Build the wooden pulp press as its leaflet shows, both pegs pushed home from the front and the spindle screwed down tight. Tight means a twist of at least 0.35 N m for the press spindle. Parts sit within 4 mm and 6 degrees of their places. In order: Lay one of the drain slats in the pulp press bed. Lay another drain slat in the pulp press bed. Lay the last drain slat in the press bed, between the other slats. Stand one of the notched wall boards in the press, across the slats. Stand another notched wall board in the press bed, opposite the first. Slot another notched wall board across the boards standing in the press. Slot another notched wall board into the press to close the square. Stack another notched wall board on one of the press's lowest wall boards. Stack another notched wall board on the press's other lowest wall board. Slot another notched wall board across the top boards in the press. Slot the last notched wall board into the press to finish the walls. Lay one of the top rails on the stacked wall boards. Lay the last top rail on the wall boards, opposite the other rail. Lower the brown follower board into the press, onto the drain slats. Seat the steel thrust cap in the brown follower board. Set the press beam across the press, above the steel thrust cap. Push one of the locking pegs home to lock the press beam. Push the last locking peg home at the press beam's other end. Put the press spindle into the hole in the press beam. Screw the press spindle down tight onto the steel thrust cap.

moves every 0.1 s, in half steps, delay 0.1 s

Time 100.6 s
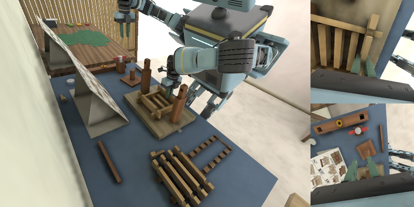C540 R459573485500600500580501560028e484538556 L532629417499600499580501560011e564539356

hold
hold
hold
L500500500500500500515
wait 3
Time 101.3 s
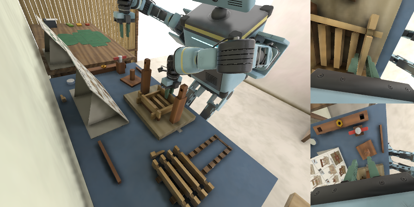C540 R459573485500600500580501560028e484538556 L532629417499600499580501560026e564539356

hold
hold
L501468498500498500500
L500436497500494500500
L500428493502482501500
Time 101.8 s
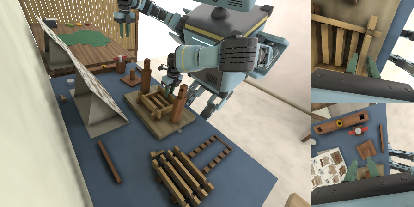C540 R459573485500600500580501560028e484538556 L532621417499600499577501563026e566535355

L503436490503470502500e527460488
L502442484503464502500e530460487
L502444481503464502500
L501444476502464501500
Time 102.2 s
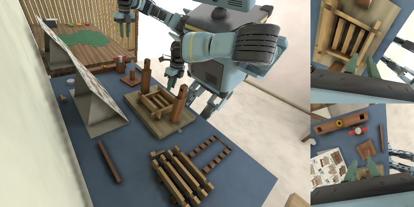C540 R459573485500600500580500560028e484538556 L533609414497600501560501580026e573527351

L502444471502464501500
L504448471502464504500
L504448471502464504500e541468486
L503446470502466501500e540466490
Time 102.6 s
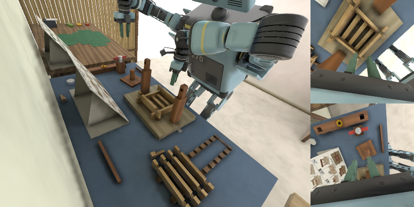C540 R459573485500600499580501560028e484538556 L533597407494600501536501593026e582520347

L503446470500466503500
L503448470500464503500
L504448468500464503500
L504450465500464503500
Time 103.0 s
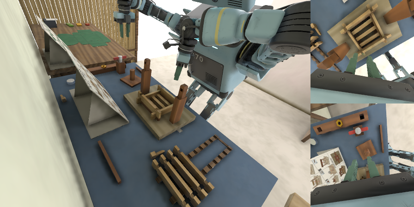C540 R459573485500600499580501560028e484538556 L534585400492600500509501600026e591514345

L503452462500464503500
L505458456500464503500e537502480
L506466449499464504500e537510478
L506480442498466503500e534518475
